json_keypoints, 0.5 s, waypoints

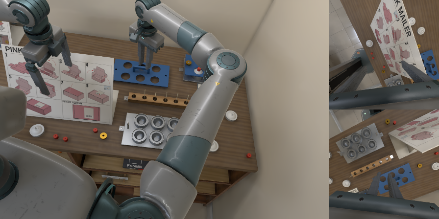R 681 -25 218, 0 0 -100, 31 95 0, 26. L 435 202 290, -1 0 -100, 100 0 -1, 128. Base. Camera 25 -244 950, 54 8 -84, 32 -94 12
{"right": {"points": [680.6, -24.6, 338.1, 673.6, -46.4, 218.1, 687.8, -2.7, 218.1]}, "left": {"points": [435.8, 202.1, 410.1, 509.1, 201.7, 289.7, 361.2, 201.5, 290.5]}, "base": [0.0, 0.0, 0.000]}

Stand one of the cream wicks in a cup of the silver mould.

{"right": {"points": [639.0, 0.8, 227.5, 627.4, -18.7, 107.4, 650.4, 21.1, 107.5]}}
